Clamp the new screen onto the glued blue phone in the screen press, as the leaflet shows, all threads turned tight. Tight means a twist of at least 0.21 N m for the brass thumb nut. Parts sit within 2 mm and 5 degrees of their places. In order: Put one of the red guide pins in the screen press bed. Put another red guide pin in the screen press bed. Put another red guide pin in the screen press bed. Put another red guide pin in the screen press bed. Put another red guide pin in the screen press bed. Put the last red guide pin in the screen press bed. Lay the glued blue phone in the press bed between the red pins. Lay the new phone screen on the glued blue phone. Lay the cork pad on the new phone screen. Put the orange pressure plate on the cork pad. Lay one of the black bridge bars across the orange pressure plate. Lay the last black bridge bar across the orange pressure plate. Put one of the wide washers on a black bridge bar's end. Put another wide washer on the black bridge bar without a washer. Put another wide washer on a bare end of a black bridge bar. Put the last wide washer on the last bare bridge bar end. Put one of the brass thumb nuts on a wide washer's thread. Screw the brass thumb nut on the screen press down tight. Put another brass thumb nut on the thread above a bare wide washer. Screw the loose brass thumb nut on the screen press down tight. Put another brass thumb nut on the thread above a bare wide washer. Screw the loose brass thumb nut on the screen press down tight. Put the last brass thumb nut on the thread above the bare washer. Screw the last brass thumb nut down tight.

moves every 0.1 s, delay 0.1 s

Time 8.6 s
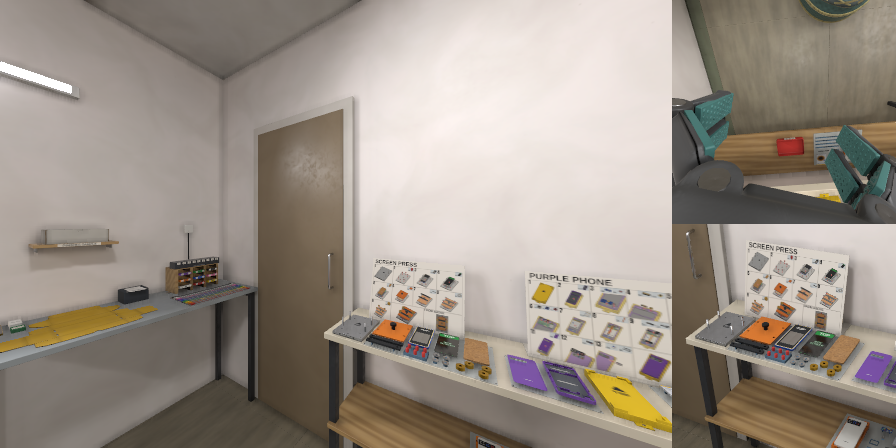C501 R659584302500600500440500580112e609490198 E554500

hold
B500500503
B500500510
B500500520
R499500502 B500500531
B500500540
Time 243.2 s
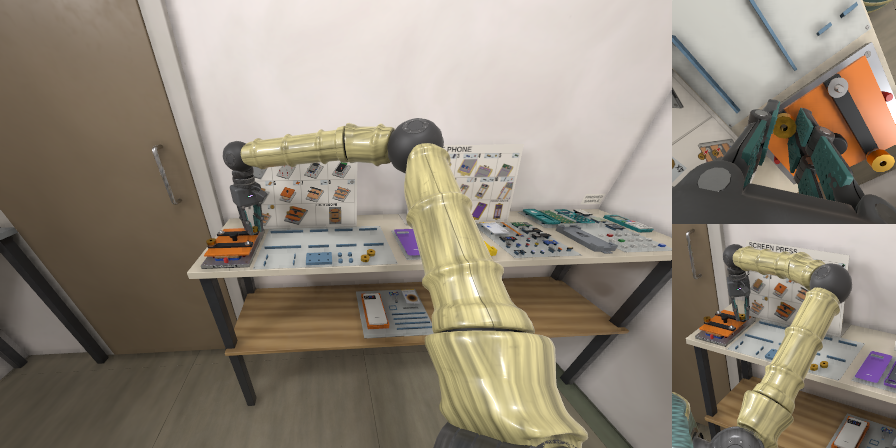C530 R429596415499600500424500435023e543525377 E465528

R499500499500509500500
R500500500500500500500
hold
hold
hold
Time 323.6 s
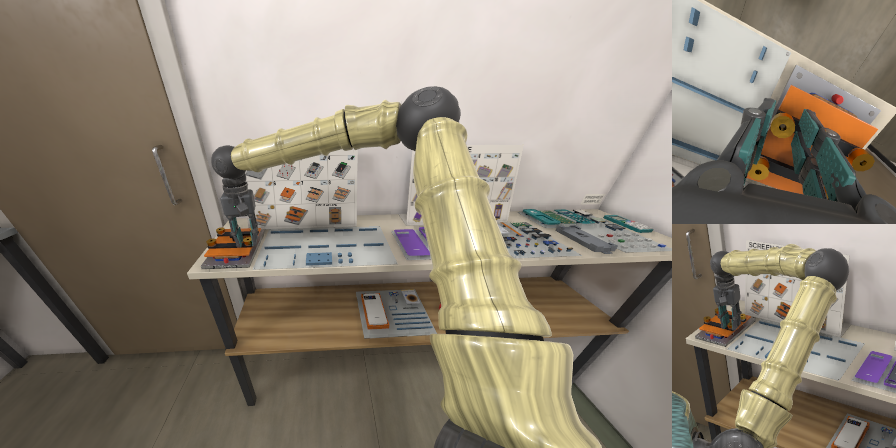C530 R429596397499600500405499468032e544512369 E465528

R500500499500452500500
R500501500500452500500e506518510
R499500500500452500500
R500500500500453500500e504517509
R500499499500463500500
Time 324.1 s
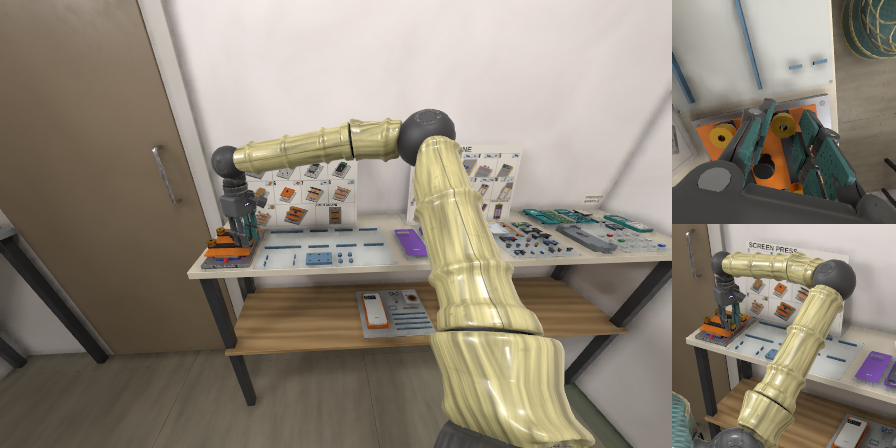C530 R430596397500600500459499409032e547521375 E465528

R500500499500475500480
hold
R499500500500501500500
R500500499499513500500
R499500499500522500500e499496498
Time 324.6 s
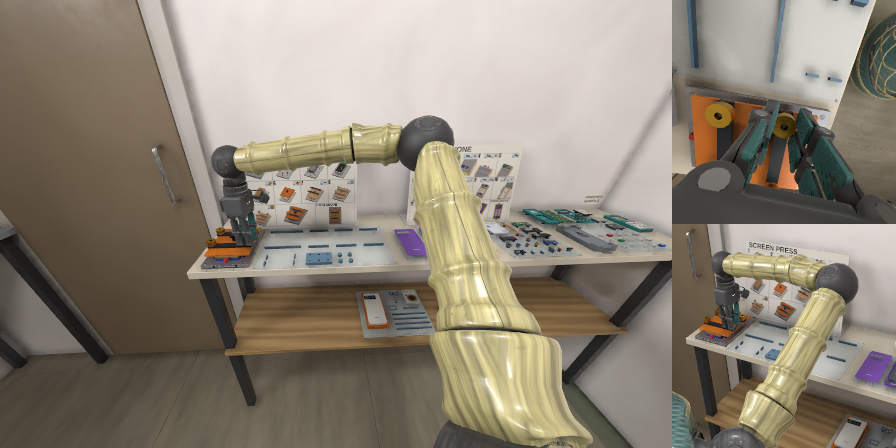C530 R430596397500600500493500400023e547524376 E465528

R499500499500530500500
R499500499500535500500
R499500499500537500500e497489494
R499500499500537500500
R499500499500537500500
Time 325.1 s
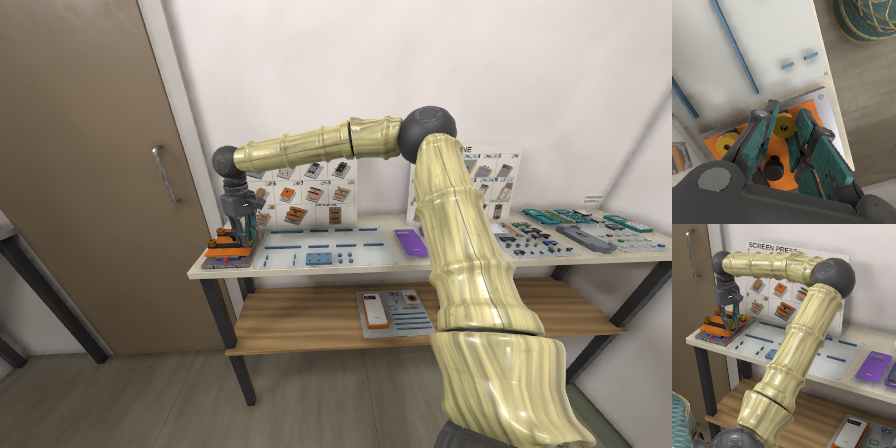C530 R430596398499600499438499422023e547520374 E465528

R499500499500536500500e496488493
R499500499500528500500
R499500499500520500500
R499500498500516500500
R499500498500515500500e498496497
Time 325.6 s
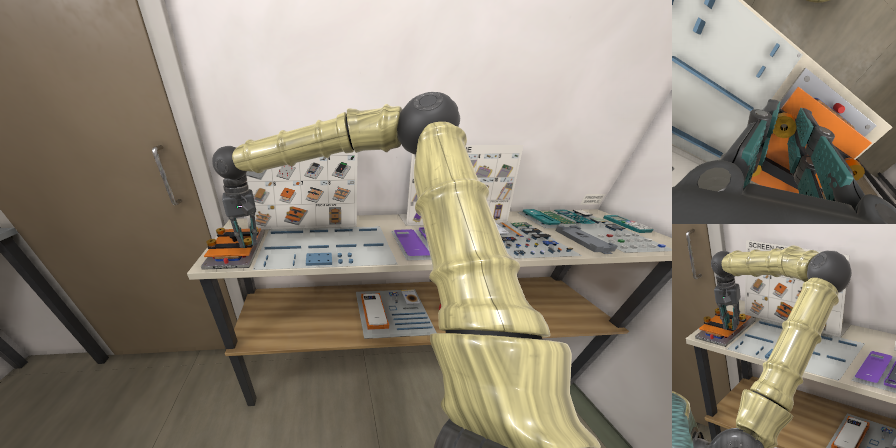C530 R430596398499600499407499464023e545514370 E465528

R499500499500515500500
R499500499500515500500
R499500499500515500500
R499500499500515500500e497496497
R499500499500515500500
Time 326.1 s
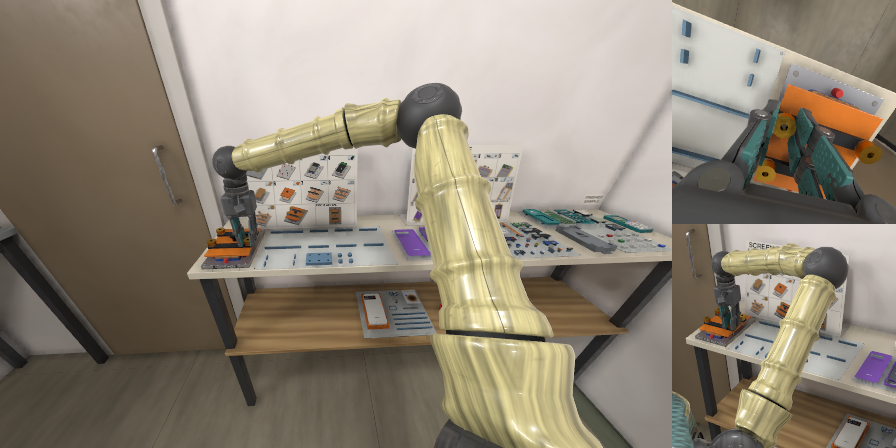C530 R430596398499600500400499491023e544511368 E465528

R499500499500515500500
R499500499499515500500
R499500499499515500500
R499500499500515500500e497496497
R499500499500515500500
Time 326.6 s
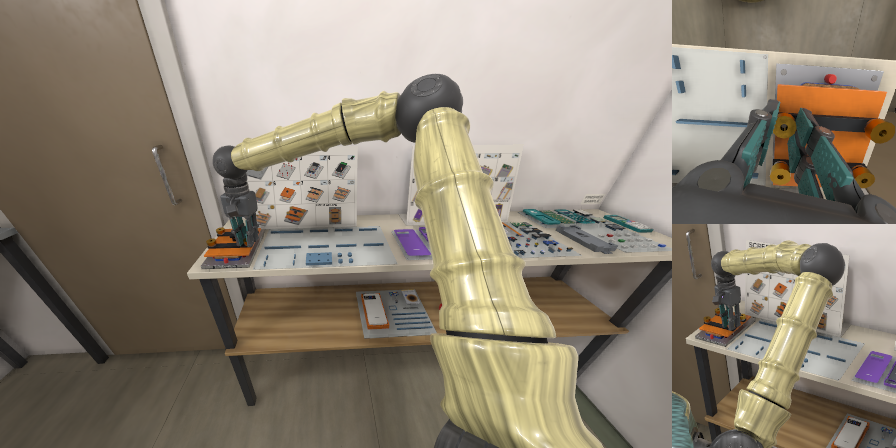C530 R430596397499600499402499519023e542508366 E465528

R499500499500515500500
R499500499500515500500
R499500499500512500500
R499500499500508500500
R499500499500507500500e499500500
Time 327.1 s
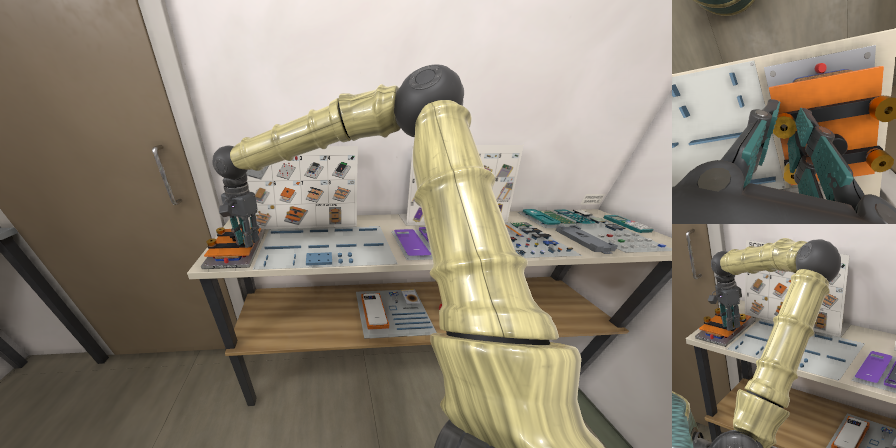C530 R430596397499600500409499541023e541505363 E465528

R499500499500506500500
R499500499499506500500
R499500499499506500500
R499500499500507500500
R499500499500507500500
